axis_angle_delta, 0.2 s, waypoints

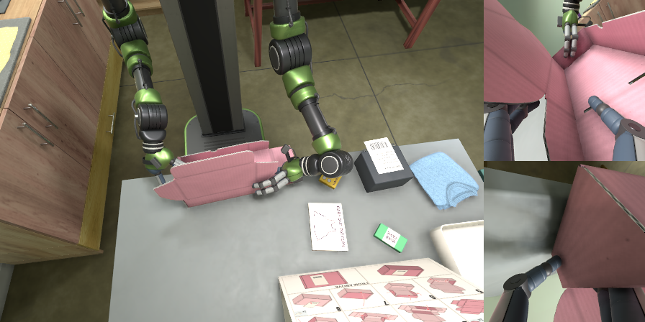R 506 -114 37, 61 49 -62, -39 87 31, 12, tips 0 -12 144, 12 22 145, -12 12 146. L 526 117 46, 15 -97 -21, -69 5 -72, 73, tips 0 45 146, 12 -45 146, -12 -45 147. Base. Camera 843 66 819, -46 1 -89, 12 99 -5

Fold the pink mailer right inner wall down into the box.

right position: 0.0 0.1 0.2; rotation: -0.23 0.97 0.01 3.1; gripper: 0.1; thumb: 0.0 0.9 -0.3; index: 0.0 -0.3 0.0; middle: 0.0 -0.9 -0.3
left position: 0.2 0.0 -0.7; rotation: -0.20 -0.96 0.19 1.0; gripper: 8.2; thumb: 0.0 0.8 0.0; index: 0.0 0.0 0.0; middle: 0.0 0.0 0.0
base: 0.0 0.0 0.0
